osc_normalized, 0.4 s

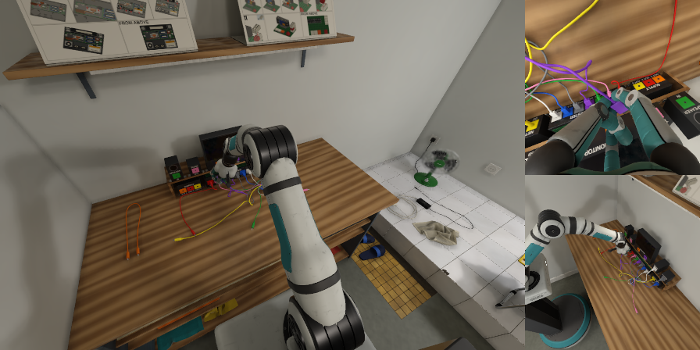R 762 43 157, 31 23 -92, 85 36 38, 35, tips 0 28 100, 10 -3 148, 19 18 147, -15 17 147, -9 -3 147. Base. Camera 19 153 866, 67 -30 -68, -41 -91 0

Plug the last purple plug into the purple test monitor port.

[0.149, -0.365, 0.249, -0.021, 0.052, -0.240, 0.75, 0.000, 0.000, 0.000, 0.000, 0.000, 0.000, 0.000, 0.000, 0.000, 0.000, 0.000, 0.000, 0.000, 0.000, 0.000, 0.000, 0.000, 0.000]
